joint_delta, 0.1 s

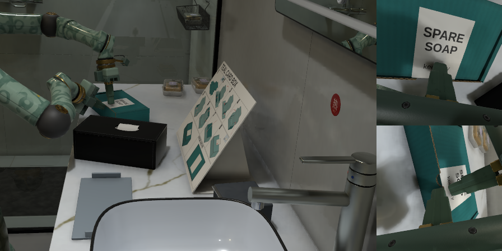R joints 67 30 -82 118 29 -73 6, 533 7 60, 72 45 -53, 55 10 83, 0. L joints 98 17 -93 80 114 -87 98, 571 18 71, 8 -21 -97, 17 -96 22, 0. Torso joints 243. Base. Camera 213 -1659 658, 34 86 -37, 94 -35 5

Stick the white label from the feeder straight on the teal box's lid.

R501497500493500503498500 L502498500496521491499500 B500500500
